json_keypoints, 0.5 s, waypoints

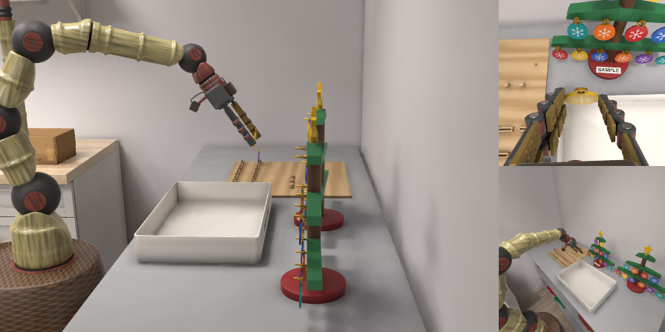R 635 14 1066, 55 -15 -82, -27 -96 0, 47. Base. Camera 351 -1554 1410, 17 95 -26, 98 -18 -3
{"arm": {"points": [569.2, 32.1, 1163.9, 644.4, 45.9, 1065.6, 626.3, -18.6, 1065.5]}, "base": [0.0, 0.0, 0.000]}

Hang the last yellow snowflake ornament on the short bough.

{"arm": {"points": [538.6, -163.4, 1191.1, 608.1, -150.8, 1089.1, 590.9, -211.7, 1089.4]}}
